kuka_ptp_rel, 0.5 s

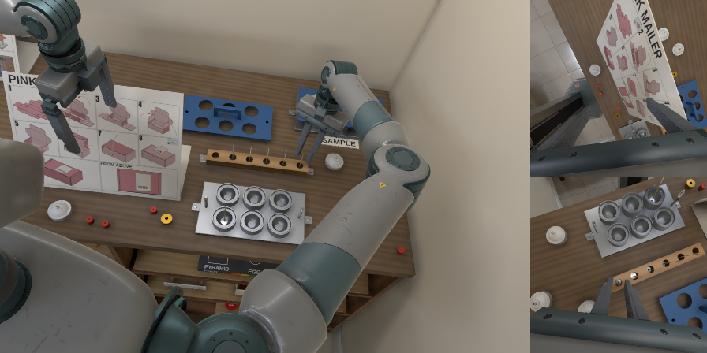R joints 84 27 -97 59 -79 89 -134, 700 -239 82, -25 7 -97, 26 97 0, 26. L joints 91 46 -72 133 104 -103 -2, 435 201 290, -1 0 -100, 100 0 -1, 128. Torso joints 794. Base. Camera 25 -244 950, 54 8 -84, 32 -94 12

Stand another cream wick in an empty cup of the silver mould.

R: PTP_REL {A1 -0.02, A2 0.06, A3 -0.02, A4 0.11, A5 0.03, A6 0.04, A7 0.04}
R: GRIP(0.0)
